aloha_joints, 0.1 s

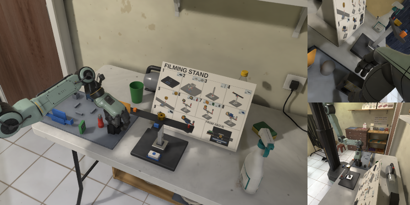R joints 10 16 82 -36 -87 74, 594 -203 47, 0 0 -100, 9 -100 0, 53, tips 19 20 149, 31 92 150, 8 92 150, -13 48 80. Torso joints 673. Camera -86 -783 862, 68 39 -62, 51 -86 2
[0.169, 0.275, 1.434, -0.620, -1.526, 1.284, 0.46, 0.019, 0.020, 0.149, 0.031, 0.092, 0.150, 0.008, 0.092, 0.150, -0.013, 0.048, 0.080, 0.673]

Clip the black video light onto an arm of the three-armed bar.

[0.169, 0.274, 1.437, -0.620, -1.526, 1.285, 0.45, 0.019, 0.022, 0.149, 0.031, 0.090, 0.150, 0.008, 0.091, 0.150, -0.013, 0.048, 0.079, 0.673]
